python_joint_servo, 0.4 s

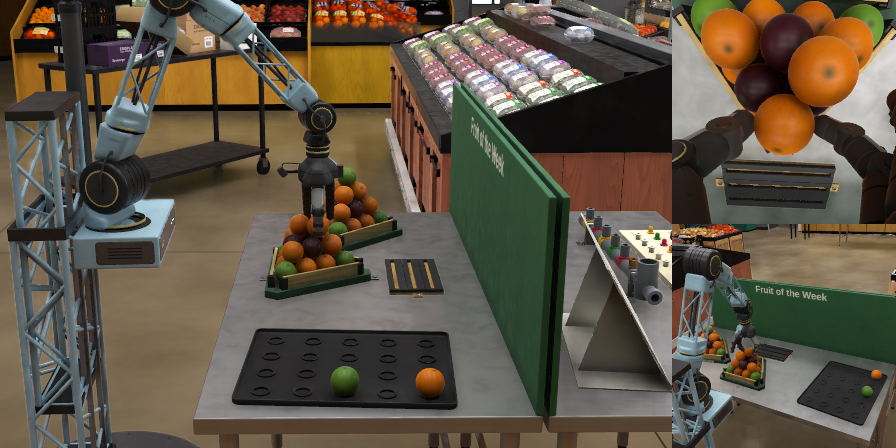R joints 20 16 27 124 -11 42 -73, 563 31 153, 0 0 -100, 4 100 0, 51, tips 0 -38 176, 30 98 176, 0 36 178, -30 94 176. Torso joints 487. Base. Camera 487 -2325 845, 5 96 -28, 100 -5 -1
arm.servo_j([0.349, 0.282, 0.469, 2.169, -0.196, 0.729, -1.277])
arm.gripper.move(0.051)
arm.move_thumb(0.000, -0.038, 0.176)
arm.move_index(0.030, 0.098, 0.176)
arm.move_middle(0.000, 0.036, 0.178)
arm.move_ring(-0.030, 0.094, 0.176)
torso.move(0.487)
base.move(0.000, 0.000, 0.000)

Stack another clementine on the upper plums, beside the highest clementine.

arm.servo_j([0.351, 0.283, 0.468, 2.173, -0.196, 0.721, -1.281])
arm.gripper.move(0.036)
arm.move_thumb(0.000, -0.032, 0.174)
arm.move_index(0.030, 0.098, 0.175)
arm.move_middle(0.000, 0.027, 0.176)
